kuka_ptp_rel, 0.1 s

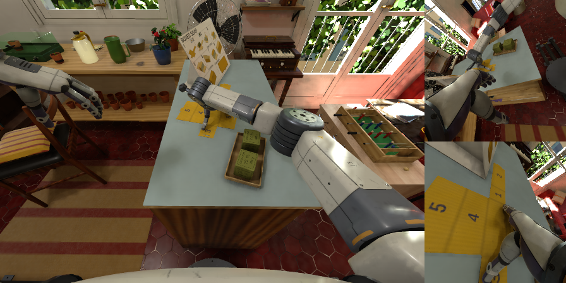R joints 78 -1 -83 52 -136 86 -92, 696 3 845, -6 5 -100, 83 -56 -8, 96, tips 7 -29 113, 27 145 95, 11 156 99, -17 145 97, -39 125 83. L joints -25 101 45 108 131 -78 -43, 421 332 1094, 0 0 -100, -34 94 0, 88, tips 15 5 125, 21 -98 125, 4 -99 125, -12 -99 122, -28 -98 106. Torso joints 633. Base. Head 0 49. Camera 127 -1 1342, 66 0 -75, 0 -100 0

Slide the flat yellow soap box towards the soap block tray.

R: PTP_REL {A1 -0.72, A2 0.94, A3 1.27, A4 3.63, A5 -1.18, A6 2.87, A7 1.48}
L: PTP_REL {A1 0.09, A2 0.01, A3 0.04, A4 0.08, A5 0.00, A6 -0.03, A7 0.13}
